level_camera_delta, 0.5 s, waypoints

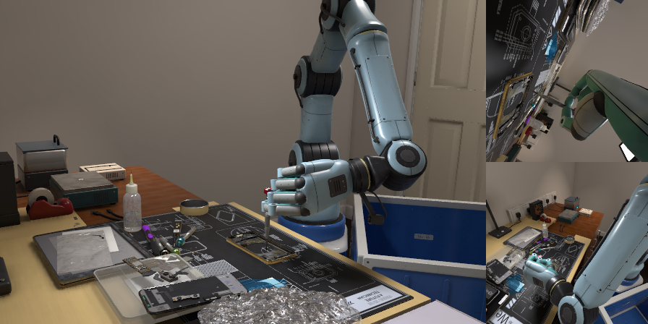R 45 250 824, -86 22 46, -46 4 -89, 0, tips 21 45 128, 22 65 129, 8 53 75, -12 51 66, -26 49 60. Camera 361, 0 21 98, 100 -2 0

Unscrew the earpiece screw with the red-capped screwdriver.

R521507495500502499500t500507496i501493496m500499501r500500500l501499501
